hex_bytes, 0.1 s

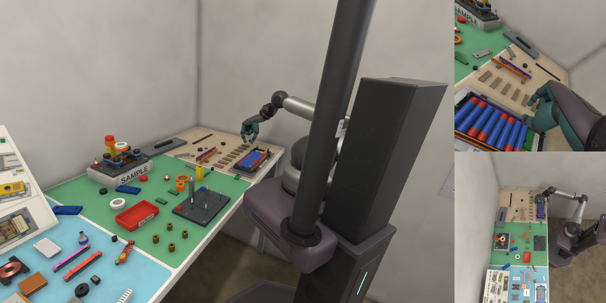R 125 392 1029, -4 100 -8, -87 1 48, 10, tips 15 29 124, 15 65 125, 7 44 74, -10 40 66, -22 39 59. Base. Camera 487, 3 41 91, 100 -6 0

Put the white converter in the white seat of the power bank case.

91888D8178037F77F0E59800800800800800800800800800800800800800800800800800800
